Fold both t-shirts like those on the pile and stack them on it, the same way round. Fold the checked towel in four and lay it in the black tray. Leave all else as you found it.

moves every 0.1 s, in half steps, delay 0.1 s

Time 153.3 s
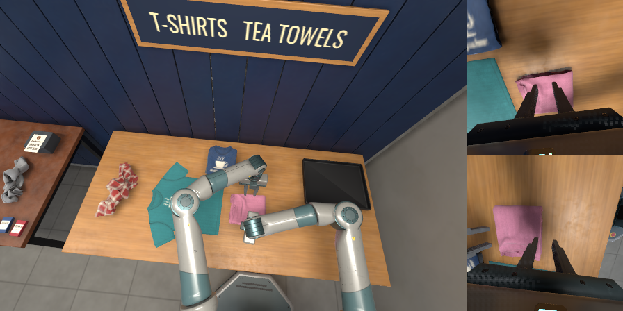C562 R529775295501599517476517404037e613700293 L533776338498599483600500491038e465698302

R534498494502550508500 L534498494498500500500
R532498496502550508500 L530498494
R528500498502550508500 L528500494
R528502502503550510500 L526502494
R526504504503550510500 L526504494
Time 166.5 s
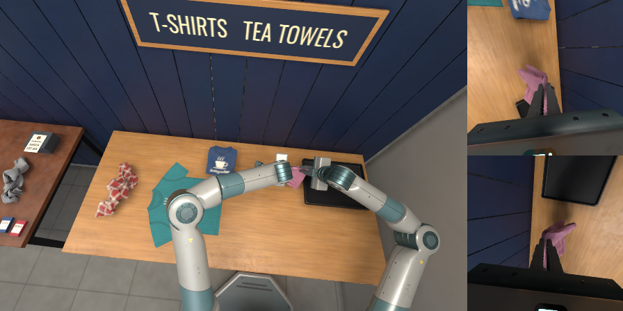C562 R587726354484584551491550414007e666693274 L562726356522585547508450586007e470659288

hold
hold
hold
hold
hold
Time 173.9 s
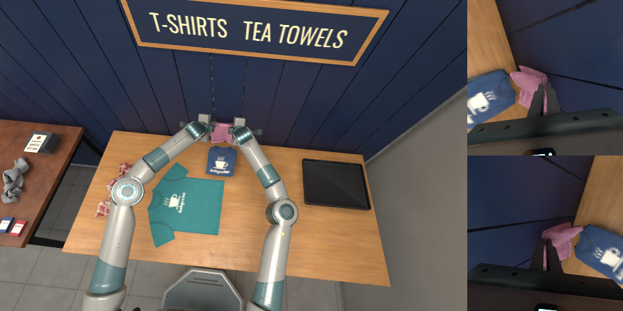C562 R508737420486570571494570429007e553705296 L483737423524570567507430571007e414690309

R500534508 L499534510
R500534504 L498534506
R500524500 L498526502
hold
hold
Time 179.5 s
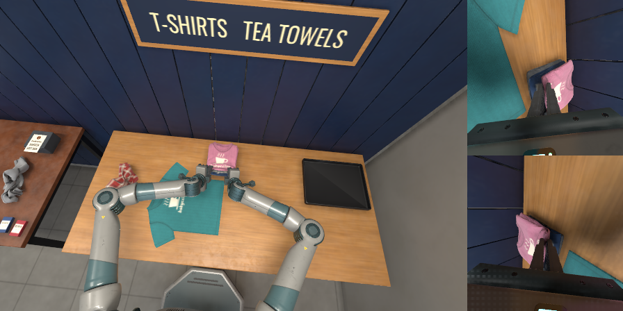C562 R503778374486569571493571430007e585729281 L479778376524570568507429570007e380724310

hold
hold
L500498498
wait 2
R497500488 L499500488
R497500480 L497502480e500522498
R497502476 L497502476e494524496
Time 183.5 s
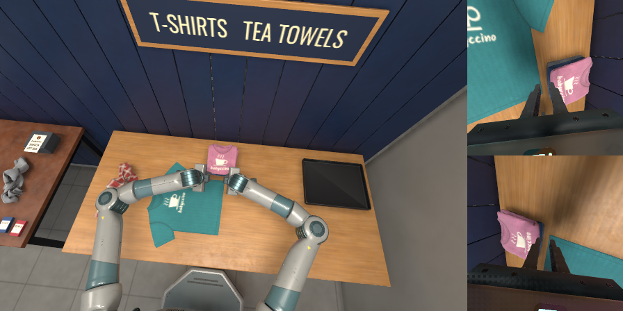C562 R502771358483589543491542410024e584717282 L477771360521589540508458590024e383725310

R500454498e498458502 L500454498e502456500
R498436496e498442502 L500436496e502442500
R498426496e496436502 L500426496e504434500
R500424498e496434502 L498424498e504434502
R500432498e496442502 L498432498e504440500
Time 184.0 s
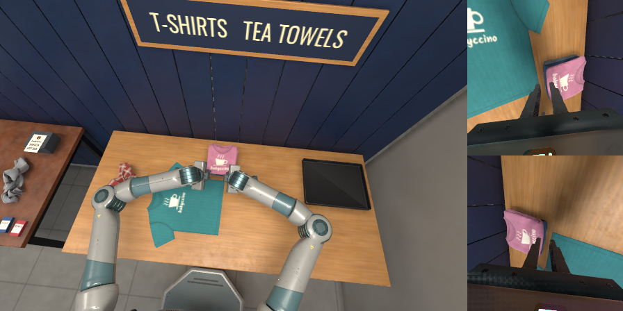C562 R502762358483589543491542410024e584708282 L478762360521589540508458590024e383717310

R500440498e496446502 L498440498e502446500
R498446498e498448502 L500446498e502448500
R498456498e498452502 L500454498e502454500
R498470498e498470502 Le502470500
R500486498
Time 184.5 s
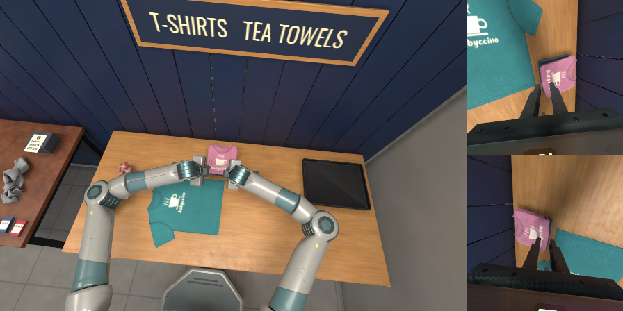C562 R502750358483589543491542410024e584696282 L478750360521589540508458590024e383705310

hold
hold
hold
hold
R501498488496500496500 L481496489498514508500
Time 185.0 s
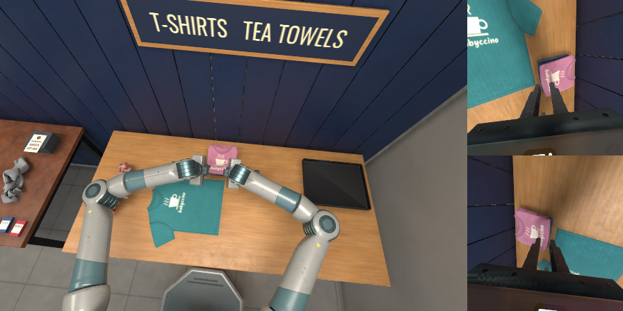C562 R502749358483589543491542410024e584695282 L478749360521589540508458590024e382703310

R503500480494502494503 L463498480497528514503
R502502472490502493500 L446498473495540520500
R502502470487504491500 L442500469495542522500
R502504468487504491500 L442500467493544522500
R502506468487504491500 L444502465493542522500
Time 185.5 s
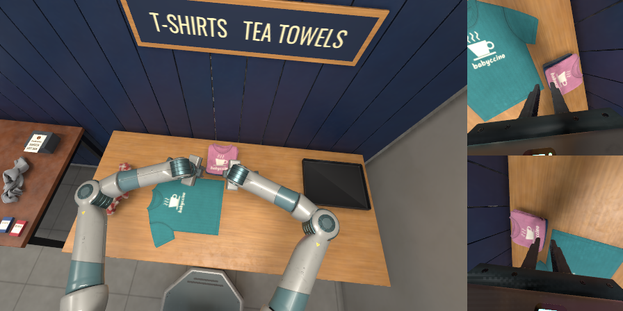C562 R502749354488592538492537408027e583693283 L470749356519592534531462587027e377701309

R502508466487502491500 L446502465493544522500
R500508466487502491503 L448504463493542522503
R500510464487502491500 L450504461493544522500
R498510462487504491500 L450506461493542522500
R498510462487504491500 L449506459493544522500
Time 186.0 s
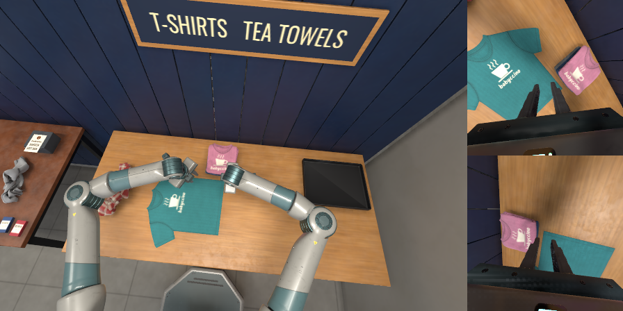C562 R503752347495595530492529405030e580691285 L458750349512596524564474573030e370697307

R498510460487504491500 L451506459493542522500
R498512460487504491500 L453506457495542524500
R495512458487502491503 L455506457495544522503e486482495
R495514456488502495500 L457508455495546518500
R493514456490500497500 L457508453493546512500
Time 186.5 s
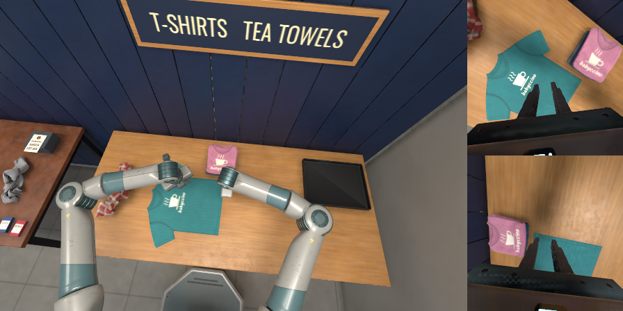C562 R502754339501598521491521403033e577691287 L448752341503598518586488550033e365695305

R493518452490500501500 L457512449493548508500
R489518451490500501500 L457514447492548506500
R487520447490500501500 L457516445492550504500
R485520445490500501500 L458518442492550504500
R484522443490500501500 L458520440492550504500
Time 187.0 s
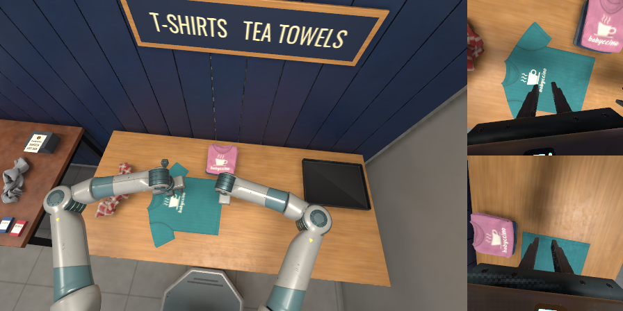C562 R500758329501599515491515401033e577693286 L440755330504599512598494518033e355696301

R484524443490500501500 L460522440494548504500
R482526443490500501500 L460522438494548504500
R480526443490500501500 L462524438492548504500
R480526443490500501500 L464524438492548506500
R481526445490500501500 L466526440492548506500
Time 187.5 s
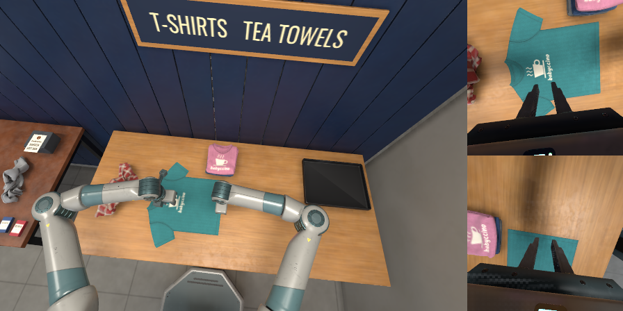C562 R496764318501600508491508401033e577697287 L432760318504600506599498484033e347699296

R483526447490500503500e494516502 L468526442492550506500
R483526451492500502500 L470526442492550504500
R485524455492500502500 L473526444492550504500
R487526459492500500500 L477526445494548504500
R488526465 L479526449496548504500e483510487
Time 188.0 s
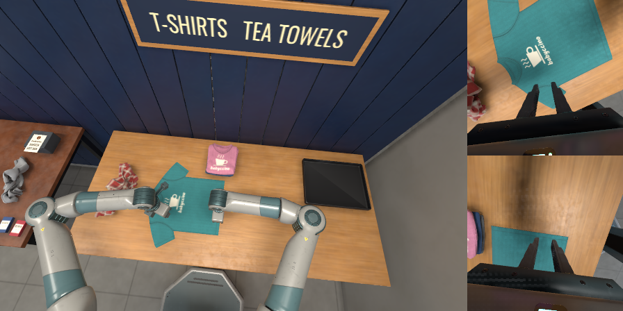C562 R493769309500600503491503400033e576699287 L426765308501600501589499454033e342701292

R490526467496500500500 L481524453498548502500e485506487
R490524469 L483524453498548500500
R492522468 L483526455498548500500
R490522471 L483526455500548500500
R490522471 L483528455500548500500
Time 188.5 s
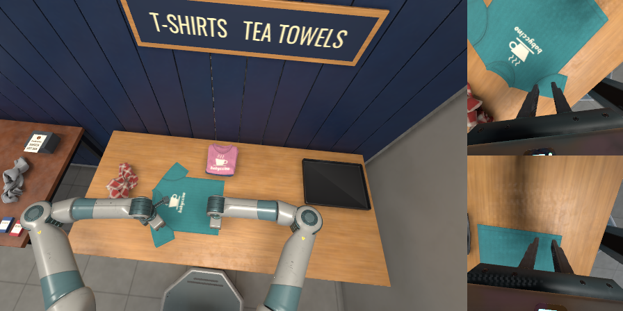C562 R491774303500600500491500400033e574703288 L422771299500600500569500427033e338703289

R492524472 L483528457500548500500
R492524472 L485528459500548500500
R494524474 L487528459500548500500
R493524476 L488530461500546500500
R495524478 L490530461500546500500
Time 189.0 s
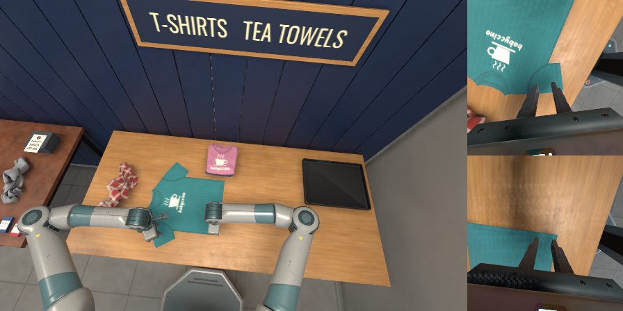C562 R489779298500600500491500400033e573707288 L419777291500600500540500408033e335706286

R493524478 L490532461500546500500e491514489
R495524480 L492532462500548500500e493514490
R495524482 L492530464500548500500e493514490
R495524484 L494532464500548500500e496514492
R495522488 L496530468500546500500
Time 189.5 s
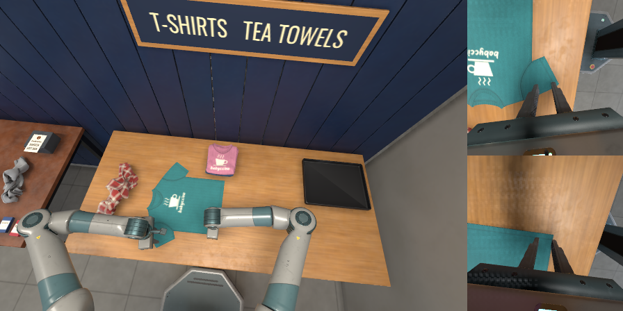C562 R487785294500600500491500400033e572712288 L417784283500600500505500400033e332710283

R497516490 L499522476500532500500
R500508494 L499510486500518500500
hold
hold
hold
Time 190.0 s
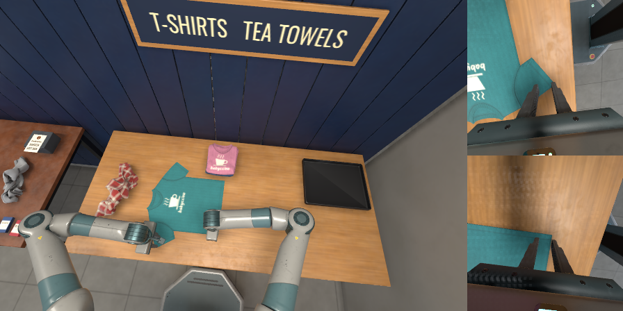C562 R487787293500600500491500400033e571713288 L416787280500600500490500400033e332711282

hold
hold
R502498500 L502498500
R504498500
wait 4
R500508498 L500508498
R500518500500500500503 L500518500500500500503
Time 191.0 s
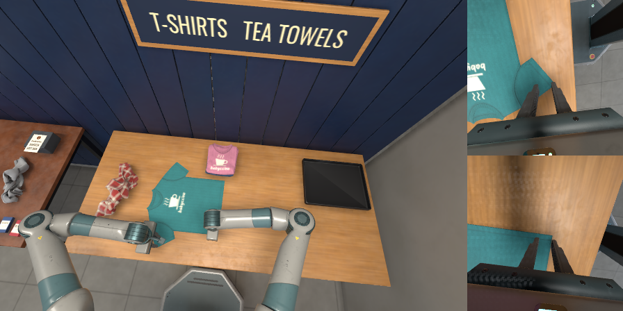C562 R487787293500600500491500400033e572713287 L416787280500600500490500400033e332711282

R500526500 L500524500
R500524500 L500524500
R502520500 L500520498
R502516498 L500516498
R502512498 L500514498
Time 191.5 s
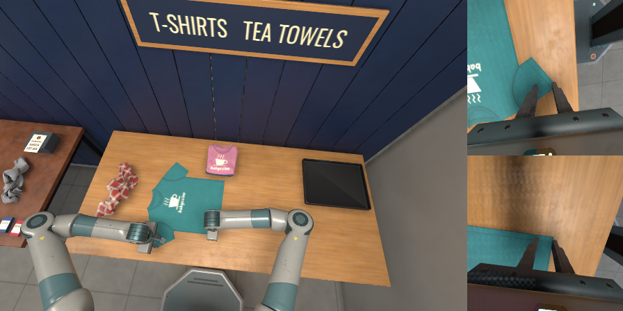C562 R487792294500600500491500400036e571716287 L416792280500600500490500400036e332714282

R500510498 L500510498
hold
hold
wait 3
R502504500 L500504500
R502504502498500500496 L500504502500500502496
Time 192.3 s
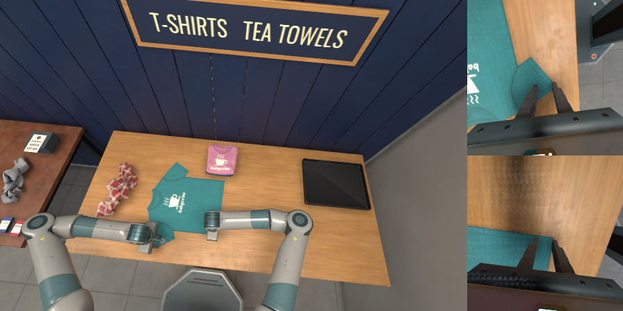C562 R487793294500600501491501400036e571717287 L416793280500600500490500400036e332715281

R502504504 L500504504
R502504504498500500496 L502504506500500502495
R502504506 L502502508500500500500
R502504506500500500496 L502502508500500500496
R502504508 L501504510
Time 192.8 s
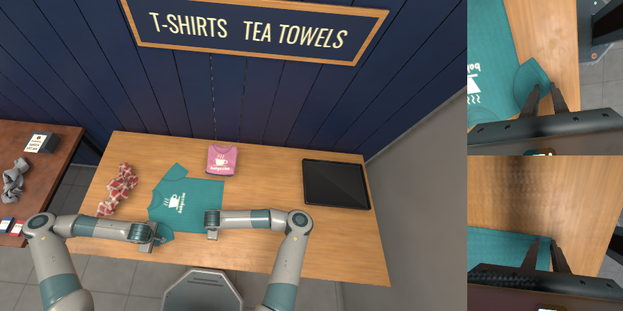C562 R487793295500600501491501400024e571717287 L416793281500600500490500400024e332715282

R502504508500500500496 L500504508500500500496
R502504508 L500504508
R500504506498500500497 L500502508500500500496
R500504506 L500502508
R500504506 L500504506
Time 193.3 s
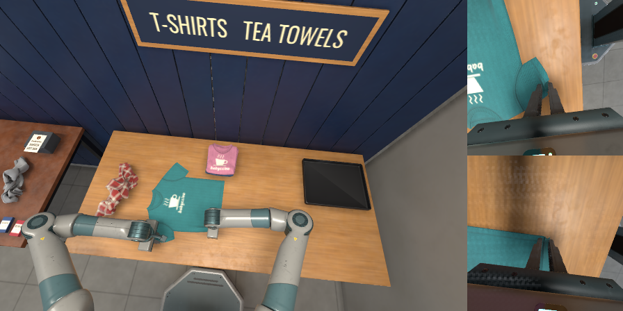C562 R487793296500600501491501400016e571716287 L416793283500600500490500400016e332715282

R502506504500500500496 L500504504500500500496
R502506504
hold
hold
R502504500500500500494 L500504500500500502494
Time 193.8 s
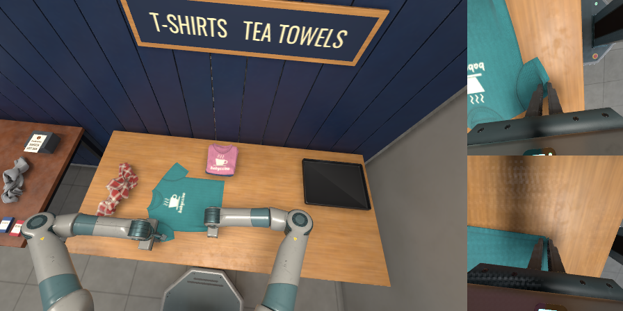C562 R487793297500600500491500400012e571716287 L416793284501600500490500401012e332714282

R502504500500500500494 L500504500500500502494
hold
hold
hold
R502506498500502500490
hold
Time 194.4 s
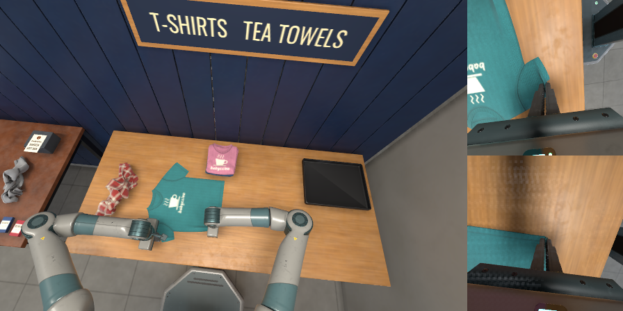C562 R487793298500600500491500400004e571716287 L416793284500600499490499400005e332714282

hold
hold
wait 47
R502498498 L502490502
R502492498 L502478504
R502486500 L502462508
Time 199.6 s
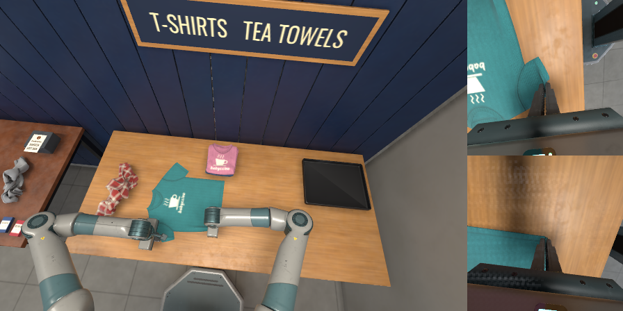C562 R487792297500600500491500400004e571716287 L416792284500600499490499400005e333714282

R502478500 L502450508
R502472498 L503438510
R502470494 L503432514500500500500e501454510
R504468492e504474504 L505422522
R503466490e508476502 L507414524
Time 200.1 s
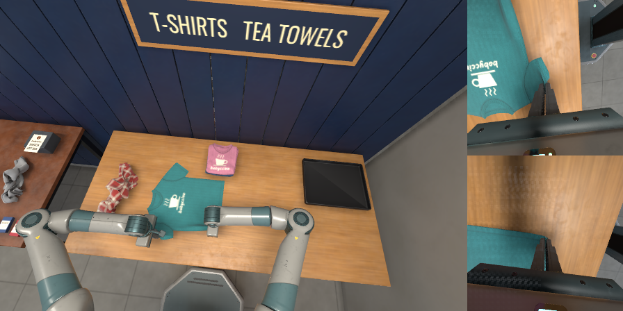C562 R488788297500600500490500400004e572713288 L417780287500600500490500400005e332706284

R505462490e506474502 L509408521
R505458488e508472502 L509404517
R507450484e508468502 L511404511
R507440480e508466502 L512404505
R511428477e510460499 L514404501
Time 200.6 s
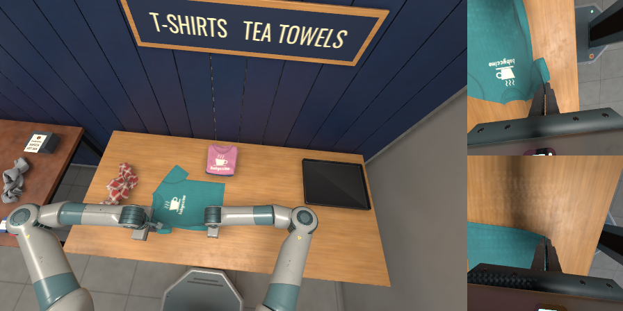C562 R488780295500600500490500400004e573708288 L418763291500600500490500400005e333697285

R512420473498498500500e516456497 L516404499
R516412471e518448495 L518402499
R518408467e518440495 L520402499
R518406467 L522402497
R518404465 L522402495
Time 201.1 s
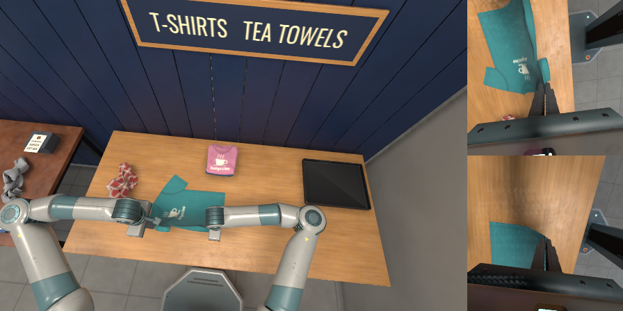C562 R491762289500600500491500400004e576696287 L422742291500600500490500400004e338683288

R520404465 L522400493e527434510
R522404465 L523400489e529434510
R524402464 L525398480e531430508
R524400462 L526398474
R526398462 L528396468
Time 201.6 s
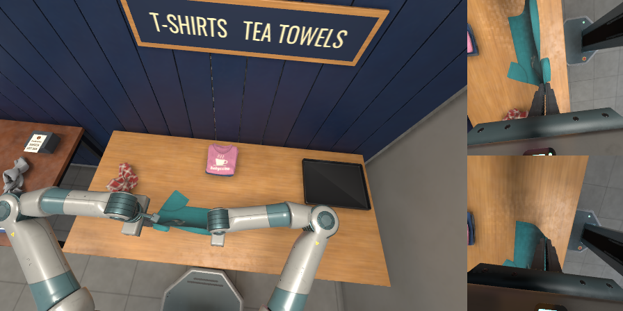C562 R496742283500600500491500400004e580682284 L426722289500600500490500400004e343670290

R528398460 L528398464
R528402462 L528402460
R528406462 L528406458
R524414464 L526414460e532436494
R524422464 L524422462
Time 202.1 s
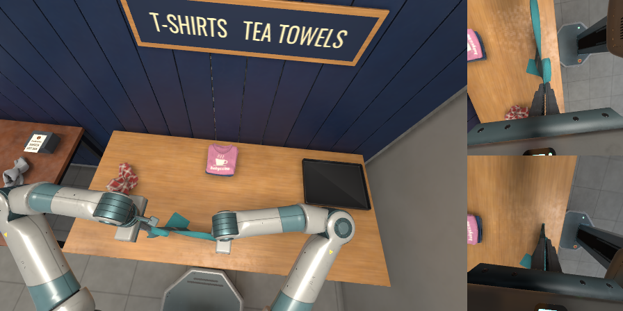C562 R501723276500600500491500400004e584669278 L432702282500600500490500400004e350656290

R520432465 L522432465
R518438467 L518440467
R518444469 L518444469
R516446469 L516448471
R516450469 L516450471
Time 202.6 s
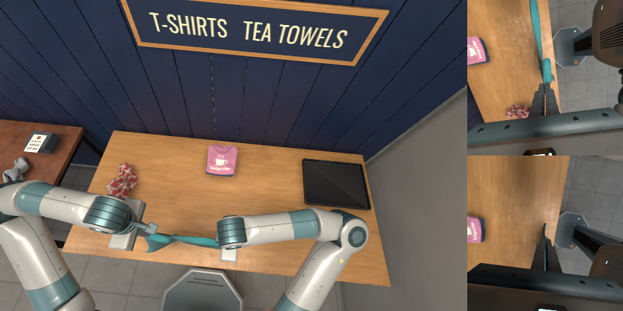C562 R505710269500600500491500400004e587661273 L436690276500600500490500400004e356646288

R514454469 L514454471
R514458471e515472475 L514458471
R512462473 L512462471
R512468473 L512468471
R510474473 L510474473
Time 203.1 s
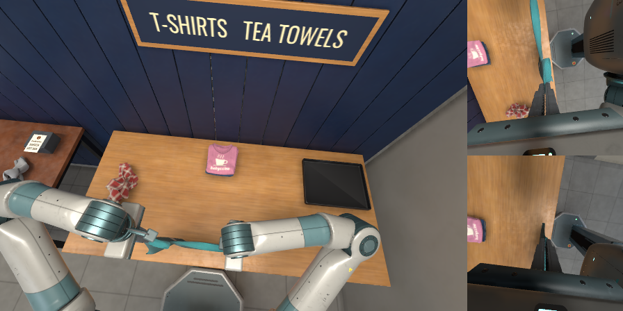C562 R508702264500600500491500400004e590654269 L439682271500600500490500400004e360639286

R507482482 L507482482
hold
hold
hold
hold
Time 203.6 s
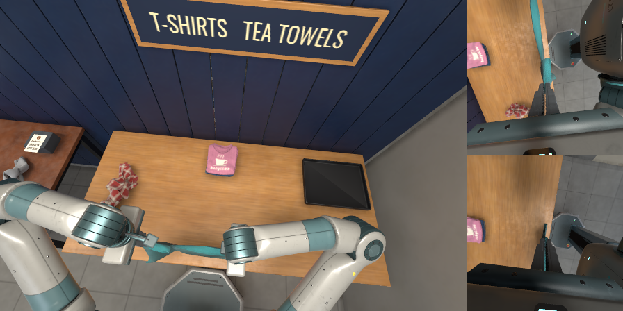C562 R509700262500600500491500400004e590653267 L440680269500600500490500400004e361637285

hold
hold
hold
R498498496 L498498496
hold
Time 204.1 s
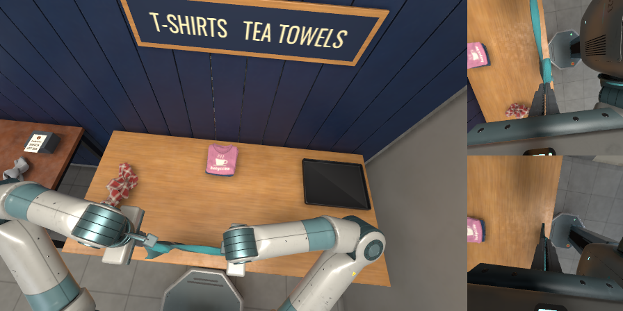C562 R509700262500600500491500400004e590653267 L439680269500600500490500400004e361637285

hold
hold
R500500496 L500500496
hold
hold
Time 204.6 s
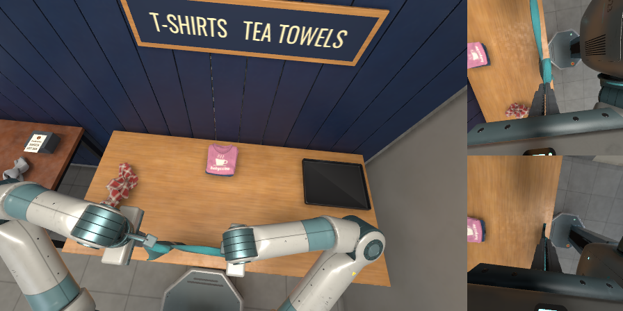C562 R509700262500600500491500400004e590653267 L439680268500600500490500400004e361637285

hold
R500498498
hold
hold
hold
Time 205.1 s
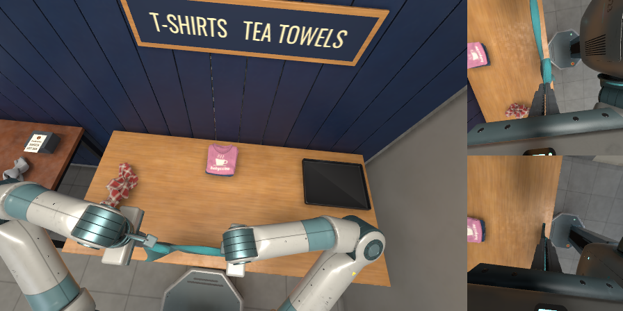C562 R509700262500600500491500400004e590653267 L439680268500600500490500400004e361637285

hold
hold
hold
hold
hold
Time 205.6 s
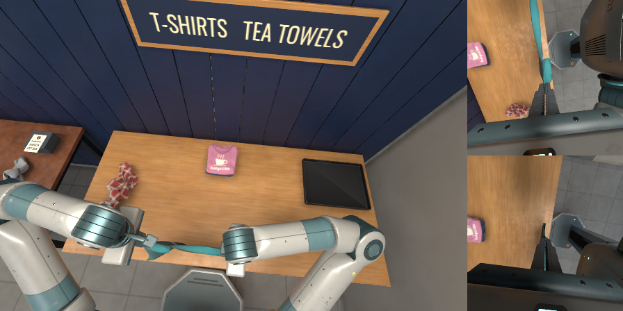C562 R509700262500600500491500400004e590653267 L439680268500600500490500400004e361637285

hold
hold
hold
hold
hold
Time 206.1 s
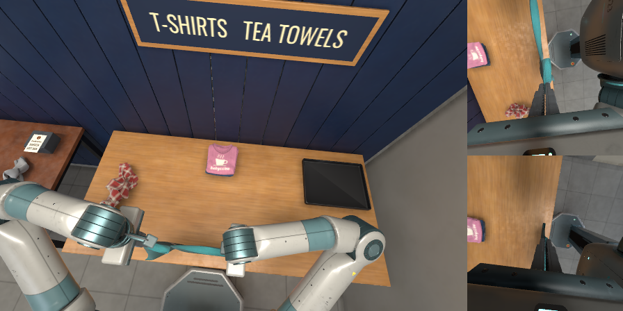C562 R509700262500600500491500400004e590653267 L439680268500600500490500400004e361637285

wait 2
R500506502 L500506502e496502500
R500516508 L500514508
R501524514 L501522514
R501528520 L501528520
R503530524 L501532522
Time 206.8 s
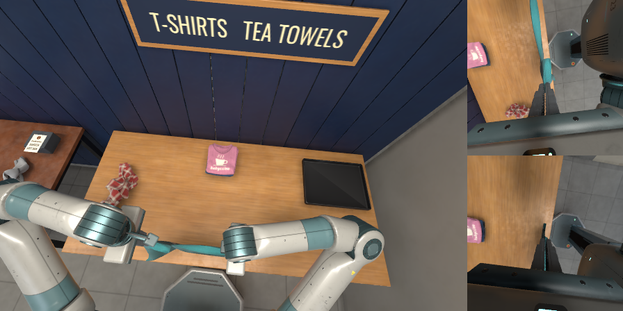C562 R509702263500600500491500400004e590656268 L440682270500600500490500400004e360639286

R504534526 L502534526
R504536530 L502536530
R502538534 L504538536
R505542542 L505542544
R505546548 L505546552
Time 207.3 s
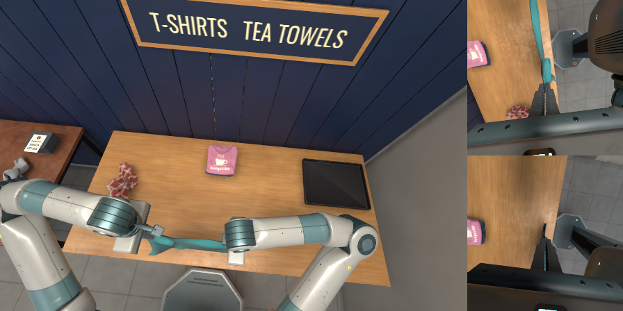C562 R509709269500600499491499400004e591661270 L440689275500600499490499400004e360644289

R505550554 L506548558
R506552558 L506550562
R506554560e507548510 L506552566e499546522
R506556562 L506556568
R506556564 L506556568
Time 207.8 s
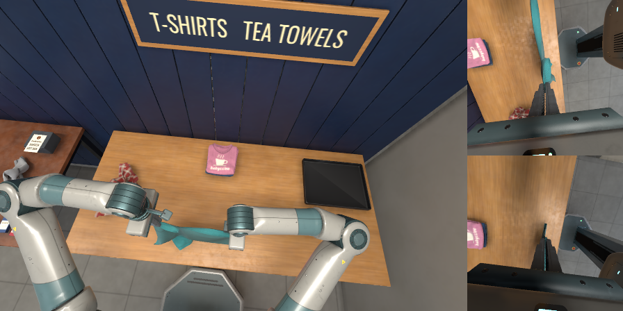C562 R510719280500600499491499400004e592671273 L441699287500600499490499400004e360653294

R506558564 L506558568
R506558564 L506558568
R506560562 L506562568
R506564564 L506564570
R506566566 L506566570
